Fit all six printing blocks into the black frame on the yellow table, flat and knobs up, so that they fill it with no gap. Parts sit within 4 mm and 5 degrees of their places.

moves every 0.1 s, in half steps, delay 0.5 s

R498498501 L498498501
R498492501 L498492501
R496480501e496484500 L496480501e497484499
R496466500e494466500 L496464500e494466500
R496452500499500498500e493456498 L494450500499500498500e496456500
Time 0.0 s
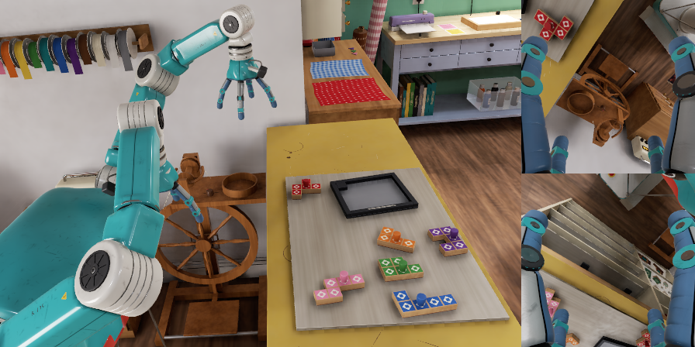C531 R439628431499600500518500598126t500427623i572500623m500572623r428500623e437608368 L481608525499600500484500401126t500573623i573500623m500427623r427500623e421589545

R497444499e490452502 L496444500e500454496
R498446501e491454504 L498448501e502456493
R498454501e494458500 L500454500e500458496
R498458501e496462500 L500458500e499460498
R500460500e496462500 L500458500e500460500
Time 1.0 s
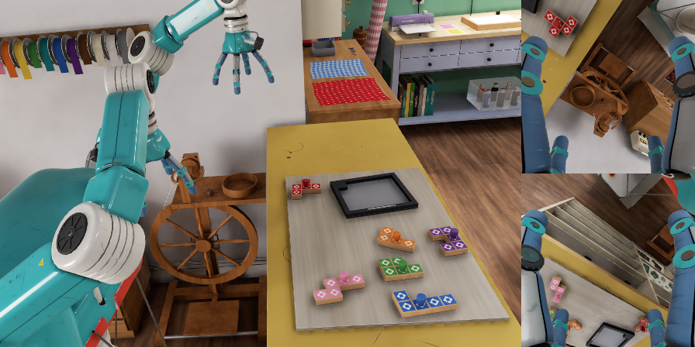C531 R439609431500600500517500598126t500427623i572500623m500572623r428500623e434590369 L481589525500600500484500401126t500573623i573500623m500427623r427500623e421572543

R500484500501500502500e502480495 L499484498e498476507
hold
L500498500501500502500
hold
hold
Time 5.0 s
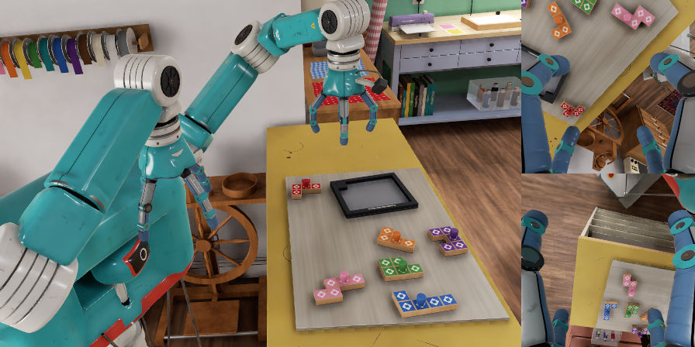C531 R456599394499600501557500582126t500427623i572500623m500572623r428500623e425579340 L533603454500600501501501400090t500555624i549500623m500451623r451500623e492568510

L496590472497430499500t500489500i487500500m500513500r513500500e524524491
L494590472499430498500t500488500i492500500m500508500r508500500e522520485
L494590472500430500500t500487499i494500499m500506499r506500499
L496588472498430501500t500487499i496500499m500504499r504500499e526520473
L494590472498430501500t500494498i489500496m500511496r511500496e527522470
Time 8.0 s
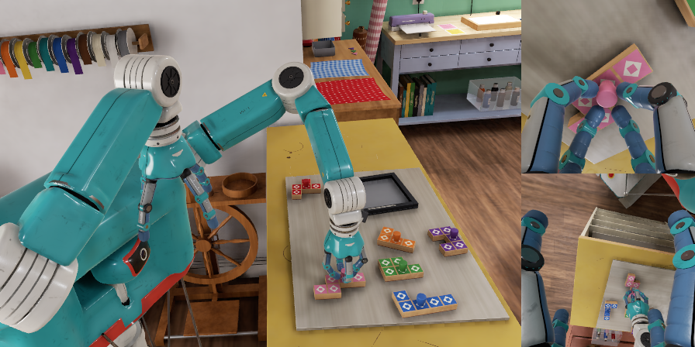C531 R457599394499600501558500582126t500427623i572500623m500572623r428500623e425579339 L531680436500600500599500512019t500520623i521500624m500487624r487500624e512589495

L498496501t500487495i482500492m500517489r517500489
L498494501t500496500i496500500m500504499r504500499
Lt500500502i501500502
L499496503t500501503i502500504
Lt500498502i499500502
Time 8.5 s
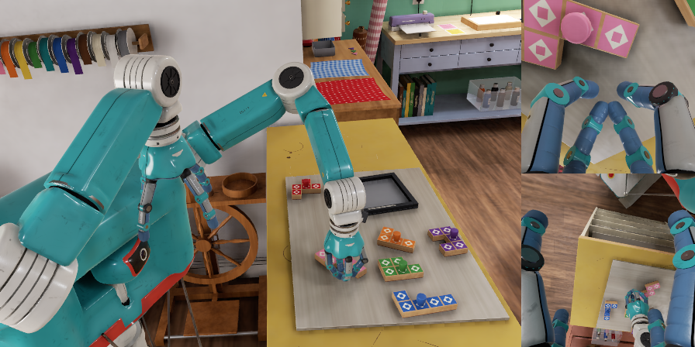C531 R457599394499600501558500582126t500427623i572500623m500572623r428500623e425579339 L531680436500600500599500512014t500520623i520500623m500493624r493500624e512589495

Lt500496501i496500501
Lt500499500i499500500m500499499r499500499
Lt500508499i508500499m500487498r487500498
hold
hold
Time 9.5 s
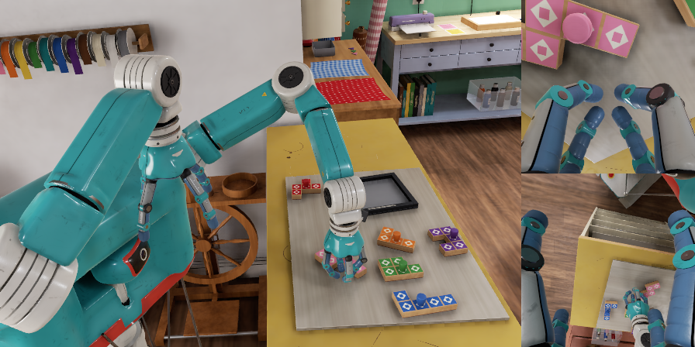C531 R457599394499600501558500582126t500427623i572500623m500572623r428500623e425579339 L531680436500600500599500512021t500518623i517500622m500484623r484500623e512589495

L498448501
L498452501
L498468501
L500482500
hold
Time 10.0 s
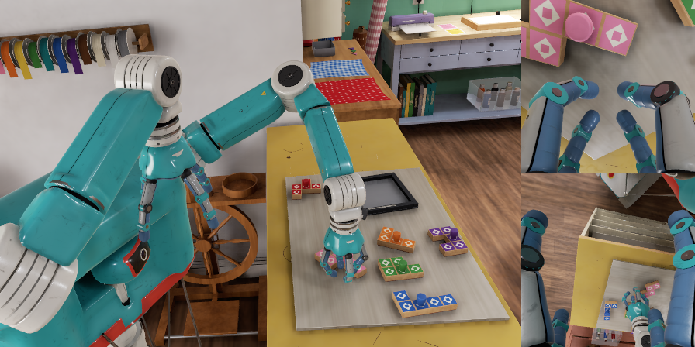C531 R457599394499600501558500582126t500427623i572500623m500572623r428500623e425579339 L531676436500600500599500512029t500521623i521500623m500479623r479500623e511587497

hold
hold
L506506521500482500500
L513512544500462500500
L521516565500446500500e491520550
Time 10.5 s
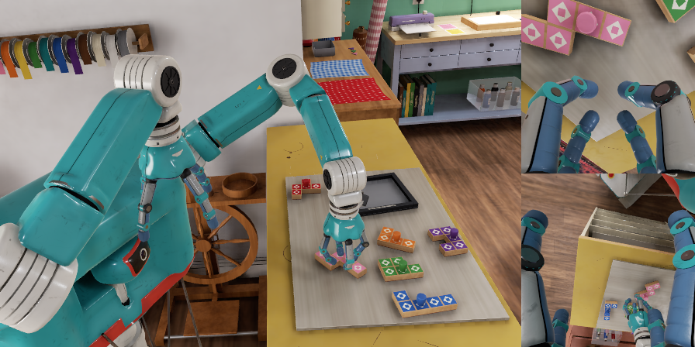C531 R457599394499600501558500582126t500427623i572500623m500572623r428500623e425579339 L531669436500600500599500512030t500521623i522500623m500478623r478500623e509585499

L523516572502440499500e490528557
L520518557502452499500e494528545
L510518532499472498500
L503526514500488500500
L499532503500496500500t500497500i496500500m500503500r503500500
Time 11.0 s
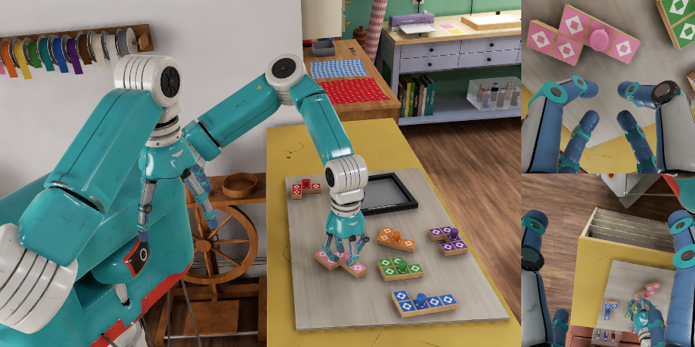C531 R457599394499600501558500582126t500427623i572500623m500572623r428500623e425579339 L533671444500600500594500535030t500521623i522500623m500478623r478500623e508587505

L500526500t500496500m500504500r504500500
L500514500t500496500i495500500
Lt500496500i495500500m500504500r504500500
Lt500496500i495500500m500504500r504500500
Lt500496500i495500500m500504500r504500500
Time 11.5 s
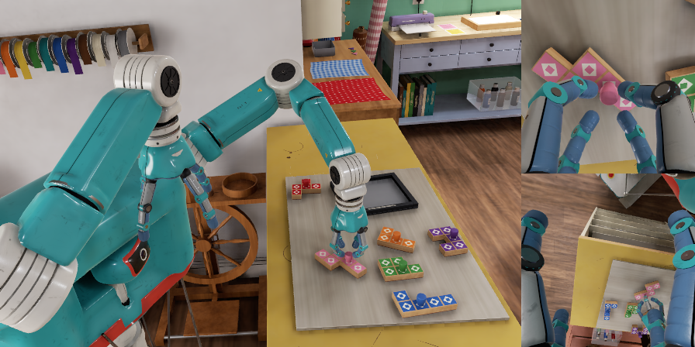C531 R456599394499600501558500582126t500427623i572500623m500572623r428500623e425579339 L536677452500600501582500557029t500521623i522500623m500478623r478500623e508592511

Lt500496500i495500500m500504500r504500500
Lt500501500i499500500m500502500r502500500
Lt500495497i491500495m500508496r508500496
L498496501t500489494i483500490m500516491r516500491
L498488501t500484491i477500485m500522486r522500486
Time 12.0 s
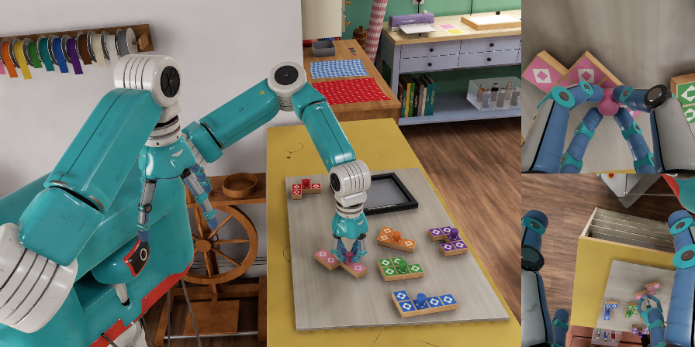C531 R457599394499600501558500582126t500427623i572500623m500572623r428500623e425579339 L536680452500600501582499557017t500515623i515500623m500484623r484500623e509593510

L498474501t500488493i482500489m500518490r518500489
L498452501t500491495i485500492m500514492r515500492
L499434503
L504434516500496500500
L508446533500488500500t500490495i483500490m500517491r517500491
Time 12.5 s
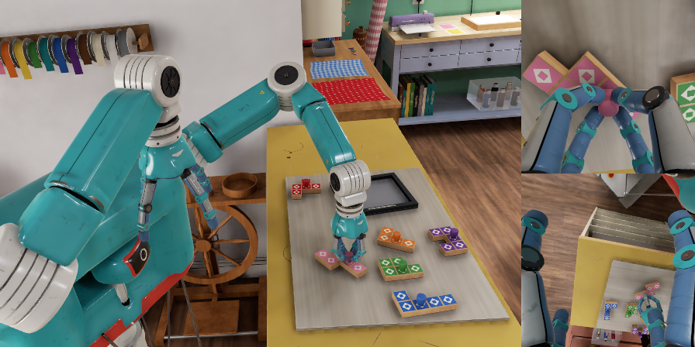C531 R457599394499600501558500582126t500427623i572500623m500572623r428500623e425579339 L536680452500600501582499557013t500513622i512500623m500486622r486500622e508593510

L516466558500478500500t500488493i481500488m500519489r519500489
L523480581500470500500t500487492i479500486m500521487r521500487
L529490604500464500500
L534496616500460500500i479500487
L535498619502458499500
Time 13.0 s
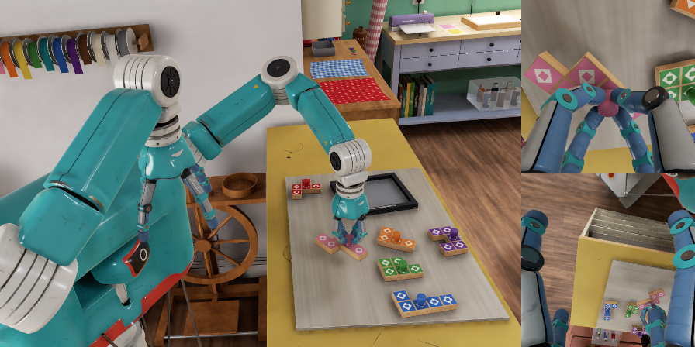C531 R457599394499600501558500582126t500427623i572500623m500572623r428500623e425579339 L537666456500600500580499560013t500513622i512500623m500486622r486500622e504590516

L534498618502456499500
L534498618500456500500
L535498619500456500500
L535498619500458500500
L535496619500458500500
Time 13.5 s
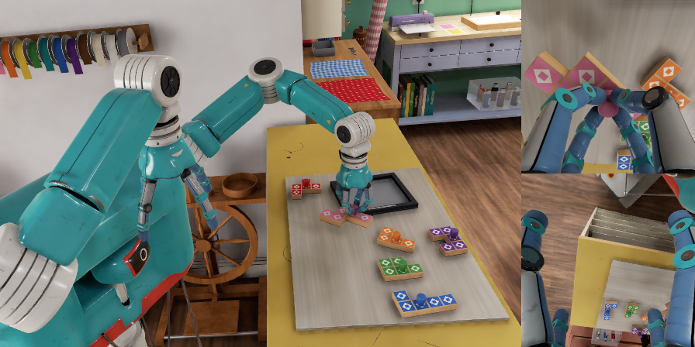C531 R457599394499600501558500582126t500427623i572500623m500572623r428500623e425579339 L545664483500600501555499583012t500512622i512500622m500486622r486500622e494596532

L536496621500456500500
L534498616502458499500
L529502598502464499500
L523506577502472499500
L514512548500482500500
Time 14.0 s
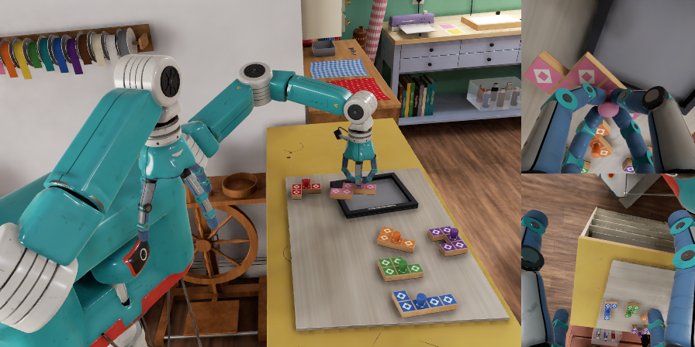C531 R457599394499600501558500582126t500427623i572500623m500572623r428500623e425579339 L554664512500600500522500598013t500512622i512500622m500486622r486500622e488600539

L506518526
L501528508502498499500
L499536503
L499526498
L500512500
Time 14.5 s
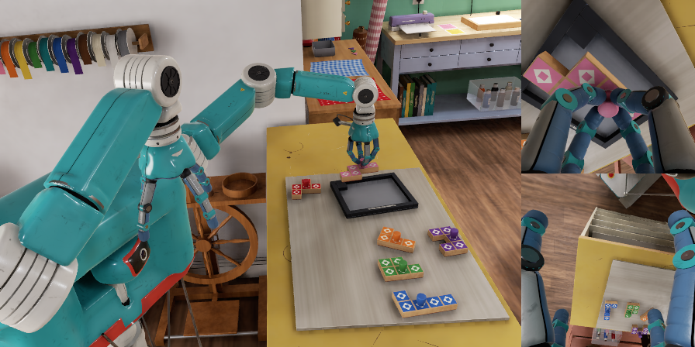C531 R457599394499600501558500582126t500427623i572500623m500572623r428500623e425579339 L562666538500600500488499599012t500512622i512500622m500486622r486500622e490601537

hold
L498498501
hold
hold
L498496501497500499500
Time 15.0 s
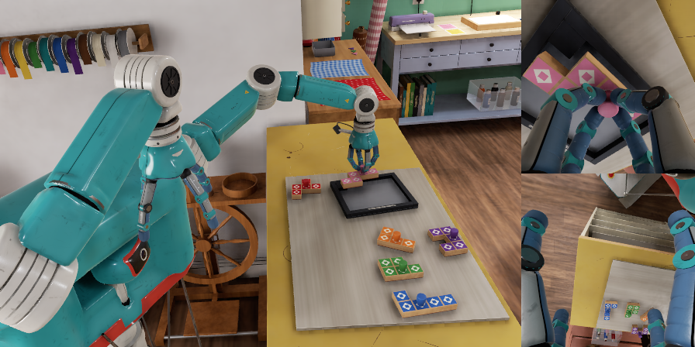C531 R457599394499600501558500582126t500427623i572500623m500572623r428500623e425579339 L562672539500600501487499599012t500512622i512500622m500486622r486500622e492601537

L496500501494500500500
L496504500492500501500
L496506500494500500500
L498508501
L498508501
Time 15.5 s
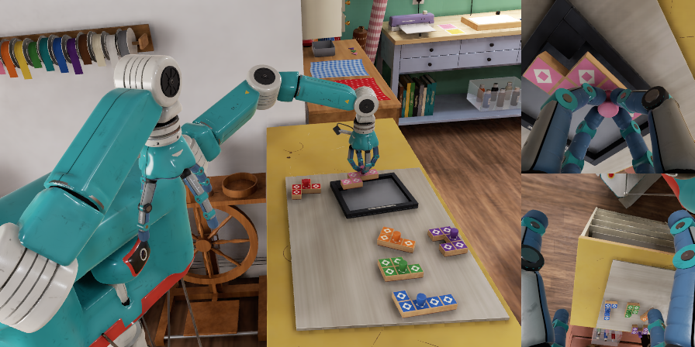C531 R457599394499600501558500582126t500427623i572500623m500572623r428500623e425579339 L562673539500600501487499599012t500512622i512500622m500486622r486500622e492601536

L498506501
L497506499
L498506501
L498506501
L497506503
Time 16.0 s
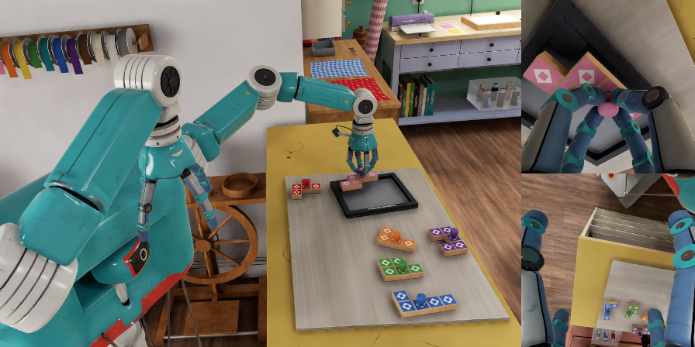C531 R457599394499600501558500582126t500427623i572500623m500572623r428500623e425579339 L562675539500600497487503599012t500512622i512500622m500486622r486500622e492602537

L495508504t500488494i480499488m499521487
L495508504i480499488m499521487
L497504503t500488493i480499488m499521487
L498502501m499521487r521499487
L498500501m499521487r521499487
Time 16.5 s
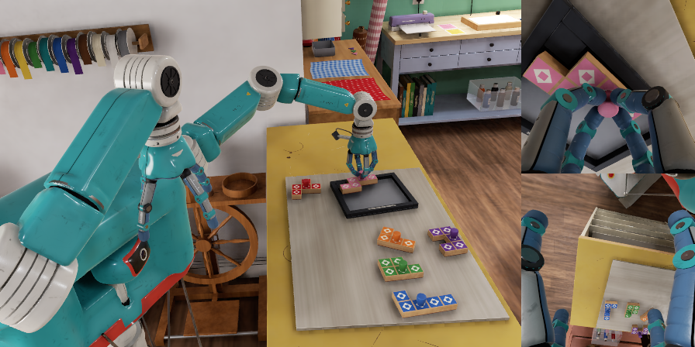C531 R457599394499600501558500582126t500427623i572500623m500572623r428500623e425579339 L561678539500600497487503599012t500512622i512500622m500486622r486500622e492602536

Lm499521487r521499487
Li480499488m499521487
Li480499488m498521487r521499487
Lt500490495i483499491m499517490r518499490
Lt500496498i493500497m499507497r507500497
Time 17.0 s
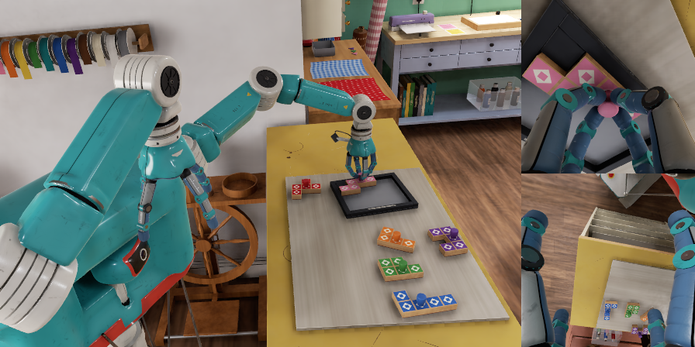C531 R456599394499600501558500582126t500427623i572500623m500572623r428500623e425579339 L561679540500600497487503599012t500512622i512500622m500486622r486500622e492602536

Lt500501500i501500500m500499500r499500500
Lt500502500i502500500m500498500r498500500
Lt500503500i503500500m500497500r497500500
hold
hold
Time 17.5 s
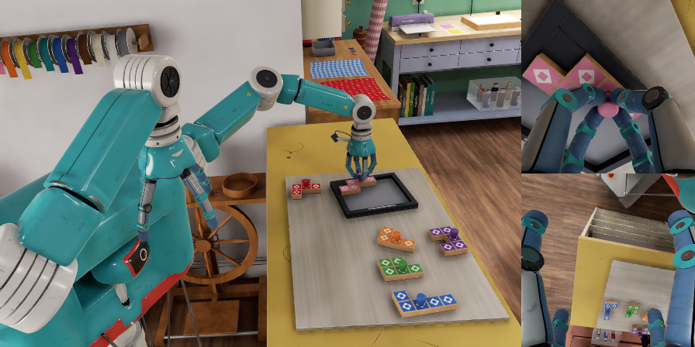C531 R457599394499600501558500582126t500427623i572500623m500572623r428500623e425579339 L561679540500600497487503599013t500512622i512500623m500486622r486500622e492602536

Lr500500499
L500496500t500502500i503500500r499500500
L500480500
L499460498500502500500t500505501i505500500m500497500r496500501
L505452490499506498500
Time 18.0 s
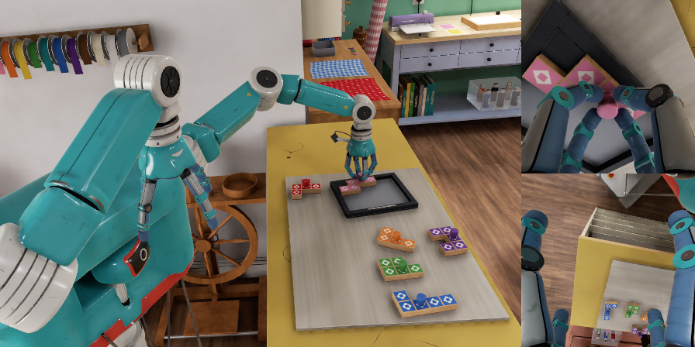C531 R457599394499600501558500582126t500427623i572500623m500572623r428500623e425579339 L561679540500600497487503599020t500516622i516500623m500482623r482500623e492602536

L512454476500510496500m500497500
L525462454502518493500
L537472434501526491500
L548482418502534489500
L555488404503538486500
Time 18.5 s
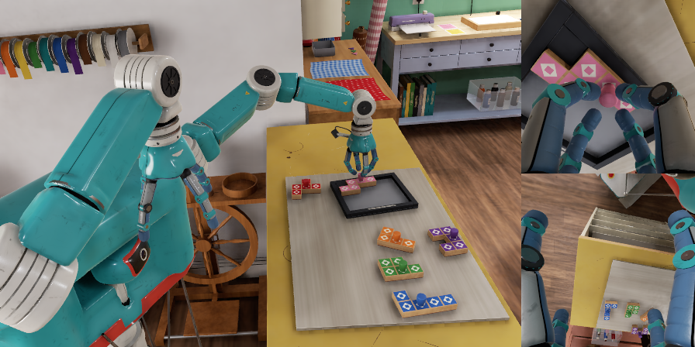C531 R457599394499600501558500582126t500427623i572500623m500572623r428500623e425579339 L561674540500600497488503599025t500520623i519500623m500481623r480500623e491602537

L556494401505540485500
L556498401504540483500
L556498401504540483500
L556496401507540485500e542498437
L556496399509540484500
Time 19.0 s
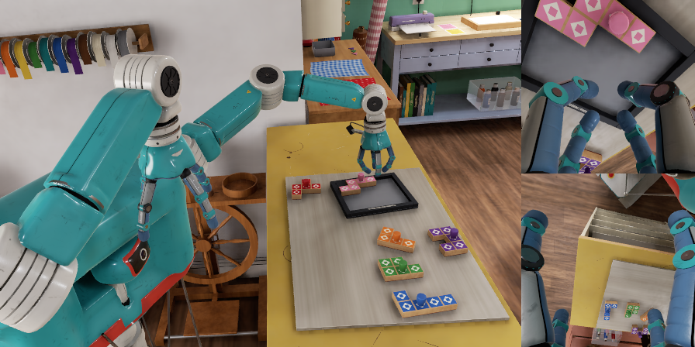C531 R457599394499600501558500582126t500427623i572500623m500572623r428500623e425579339 L571667523507600497511502599029t500521623i521500623m500479623r479500623e495600533

L556496399509540484500
L556500401510538486500
L555502404511538485500
L547506416510534486500
L536508433508526488500
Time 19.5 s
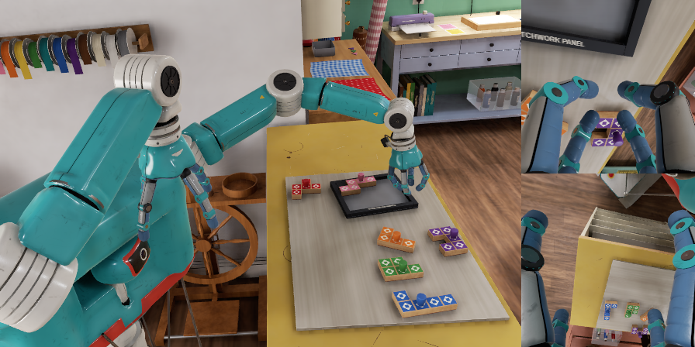C531 R457599394499600501558500582126t500427623i572500623m500572623r428500623e425579339 L588667494521598497550491586029t500521623i521500623m500479623r479500623e509600515

L522508457506516493500
L512504476502508495500
L505500492501504497500
hold
hold
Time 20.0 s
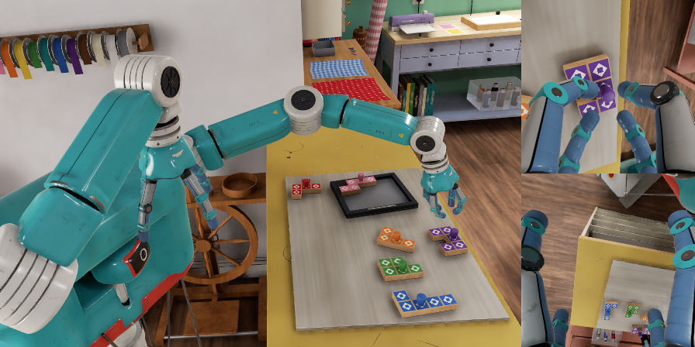C531 R457599394499600501558500582126t500427623i572500623m500572623r428500623e425579339 L601668472531595497571478567029t500521623i521500623m500479623r479500623e516605499

hold
hold
hold
L499496503
hold
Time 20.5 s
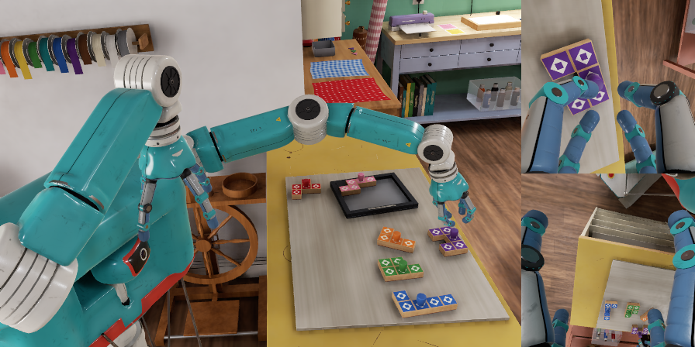C531 R457599394499600501558500582126t500427623i572500623m500572623r428500623e425579339 L604670467533594498575475561029t500521623i521500623m500479623r479500623e519608492

hold
hold
L496520501
L496544501499500498500
L498550501
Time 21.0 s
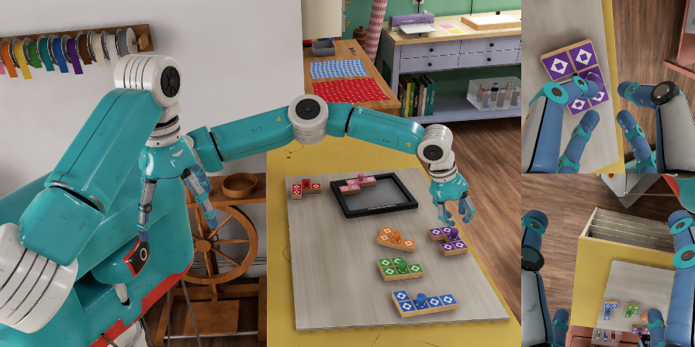C531 R457599394499600501558500582126t500427623i572500623m500572623r428500623e425579339 L604669467533594498575475561029t500521623i521500623m500479623r479500623e519608492

L498540501t500496500i496500500m500503500r504500500
L497524499t500495500m500504500r505500500
L498512501t500495500i495500500r505500500
Lt500495500i495500500m500504500r505500500
Lt500495500i495500500m500504500r505500500
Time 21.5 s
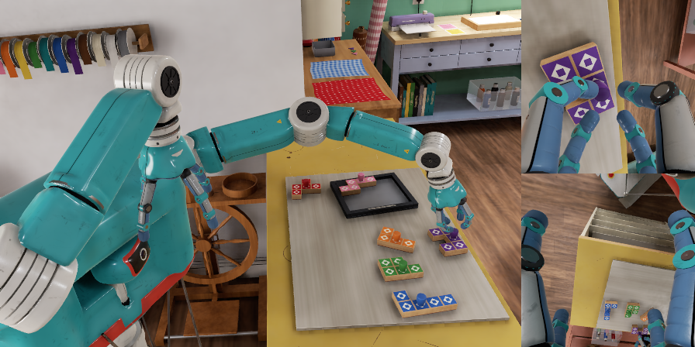C531 R457599394499600501558500582126t500427623i572500623m500572623r428500623e425579339 L604676467534594498575475561029t500521623i521500623m500479623r479500623e519610492

Lt500495500i495500500m500504500r506500500
L498498501t500499499i499500499m500501500r502500499
Lt500493496i491500495m500509496r510500495
Lt500487493i483500490m500517491r518500489
Lt500484490i478500486m500522486r523500485
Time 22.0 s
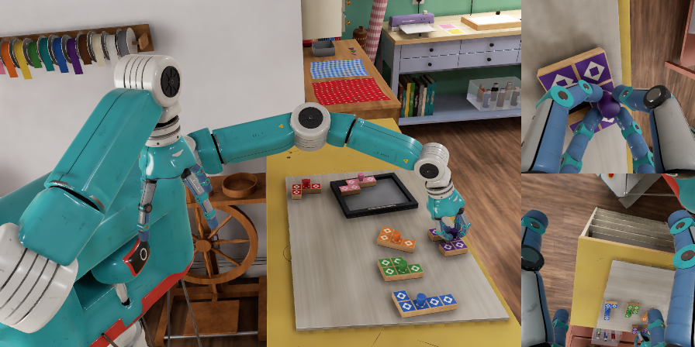C531 R457599394499600501558500582126t500427623i572500623m500572623r428500623e425579339 L604681467534594498575474561018t500514624i515500623m500483623r484500624e519613492

Li479500487m500521487
L498490501t500485491m500520488
L498480501
L498462501r522500487
L498442501
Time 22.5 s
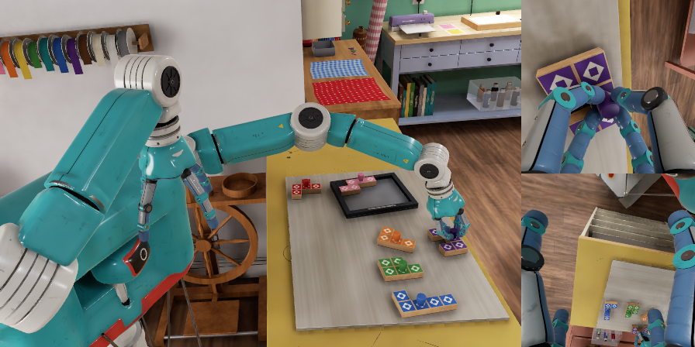C531 R457599394499600501558500582126t500427623i572500623m500572623r428500623e425579339 L604681467534594498575475561014t500513623i513500622m500485622r486500623e519613492

L496432506500504500500
L489438511502514499500
L478454521502530499500
L466472534503544501500
L453484546503558501500e469478576
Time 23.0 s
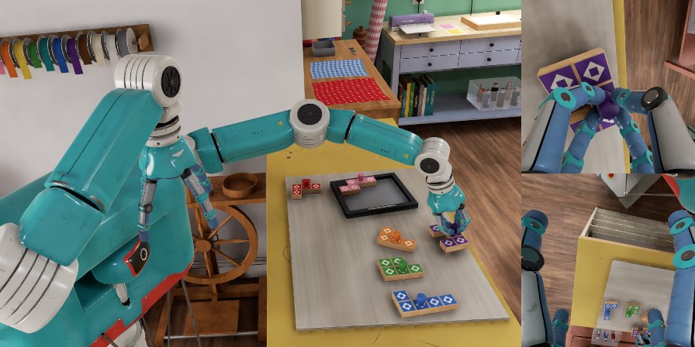C531 R457599394499600501558500582126t500427623i572500623m500572623r428500623e425579339 L604676467534594498575475561013t500512622i513500622m500486622r486500623e519611492

L441494553504570500500
L431496561505576502500
L423496568506580504500
L420498571504578505500
L417498575504578505500
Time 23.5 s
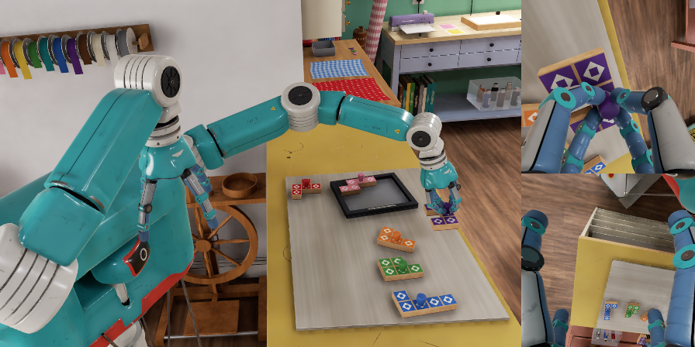C531 R457599394499600501558500582126t500427623i572500623m500572623r428500623e425579339 L598665472532594491588474540013t500512622i513500622m500486622r486500623e515604502

L419496578504574505500
L419496580504572505500
L426500575504564505500
L440504561504550505500
L461508543503534503500
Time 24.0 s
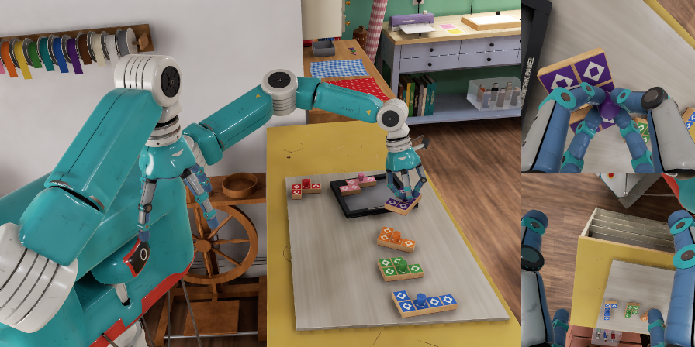C531 R457599394499600501557500582126t500427623i572500623m500572623r428500623e425579339 L579665489517596477593477472013t500512622i513500622m500486622r486500623e504602524

L478514526503520501500
L489522511501510502500
L495534504
L499534503
L500520500
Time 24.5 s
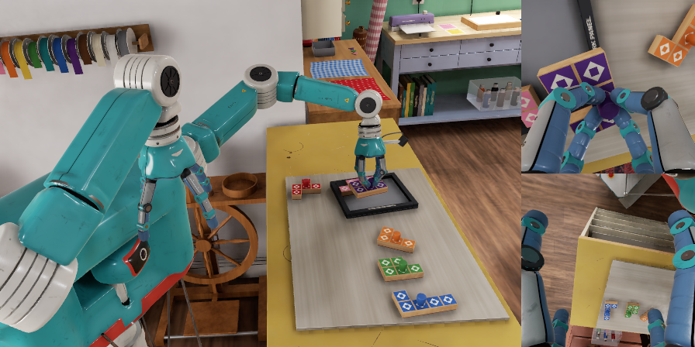C531 R457599394499600501558500582126t500427623i572500623m500572623r428500623e425579339 L559666508499597475563482425013t500512622i513500622m500486622r486500623e490601538

L500506500
hold
hold
hold
L500498500497500499500
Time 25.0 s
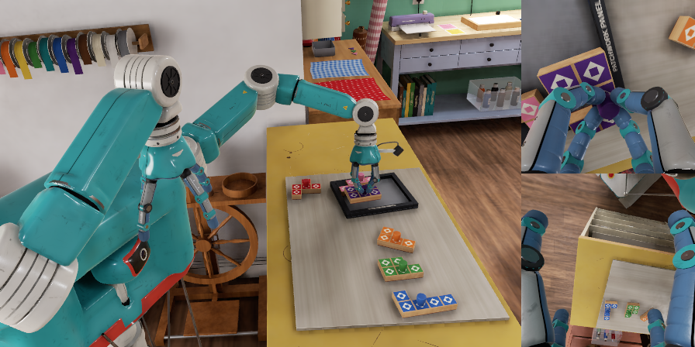C531 R457599394499600501558500582126t500427623i572500623m500572623r428500623e425579339 L558673510496597476560483422013t500512622i513500622m500486622r486500623e491602537

L501502502496500500500
L501506504494502500500
L501508502
L498508501
L498506501
L498504501
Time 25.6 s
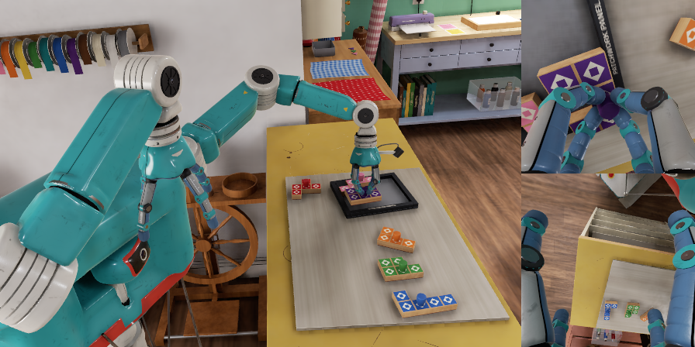C531 R457599394499600501558500582126t500427623i572500623m500572623r428500623e425579339 L558674510497597474560481422013t500512622i513500622m500486622r486500623e491602537

L500506500
L499508498
L497508497
L497508497i480500489m500521487
L497508497
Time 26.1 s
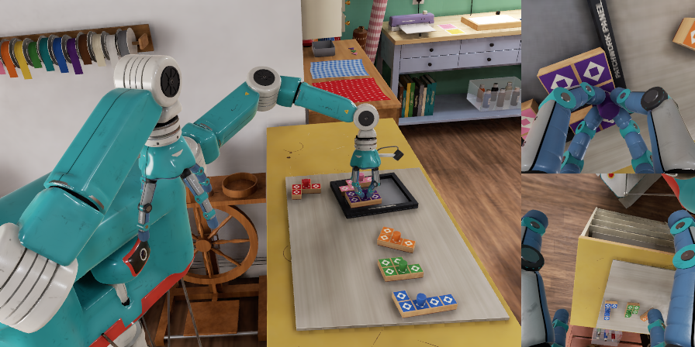C531 R457599394499600501558500582126t500427623i572500623m500572623r428500623e425579339 L558676510496596473559480422013t500512622i513500622m500486622r486500623e492603537

L497506497
L497502499
hold
hold
hold
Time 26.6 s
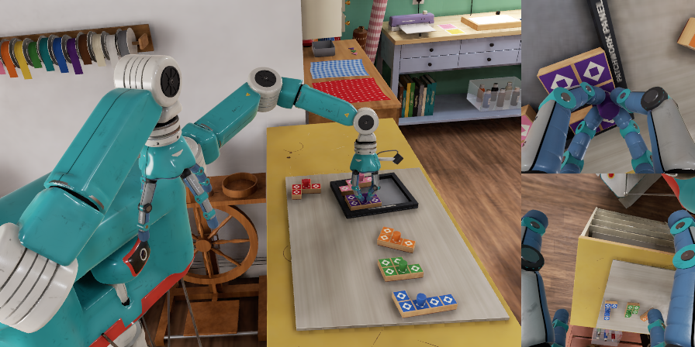C531 R457599394499600501558500582126t500427623i572500623m500572623r428500623e425579339 L558679509496596473559480422013t500512622i513500622m500486622r486500623e493603537

L500498500
L500500500
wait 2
Lt500492496i489500494m500511494r512500494
Lt500501500i499500500m500501500r501500500
Lt500502500i501500500m500499500r499500500
Lt500503500i503500500m500498500r498500500
L499500498t500503500i504500500m500497500r497500500
Lt500503500m500497500r497500500
Lm500497500
Lt500502500i502500500
Lt500502500m500499500r498500500
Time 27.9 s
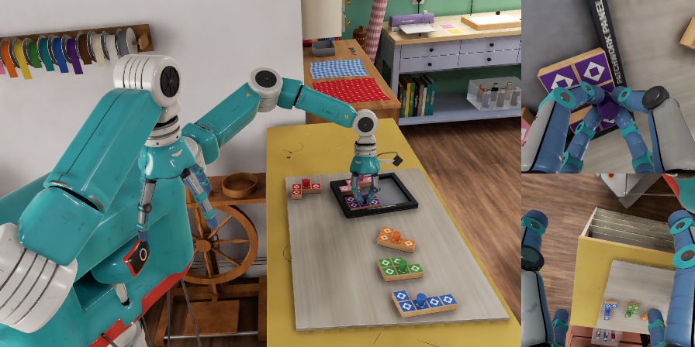C531 R456599394499600501558500582126t500427623i572500623m500572623r428500623e425579339 L558680509497596473559480422017t500514623i514500623m500484623r485500623e493603536

Li502500500
L498486501
L498468501t500501500
L500454496501504497500t500502500i502500500m500498500r498500500
L504448481503514497500
L509452462506528493500
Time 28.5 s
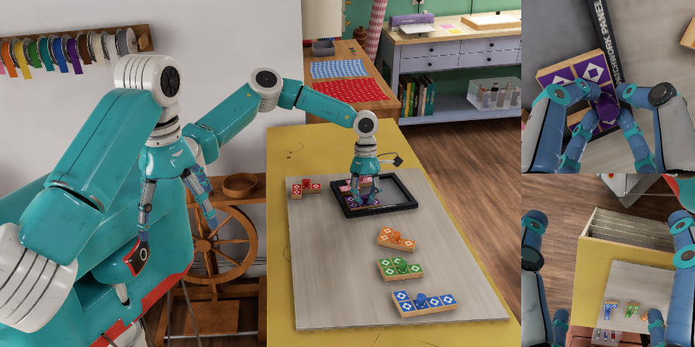C531 R457599394499600501558500582126t500427623i572500623m500572623r428500623e425579339 L558680509496596473559480422026t500519623i519500623m500480623r480500623e493603536

L514466441510544488500
L521476421513560484500e537494462
L524486407518570485500e549494445
L526492400518576487500
L527500398519578488500
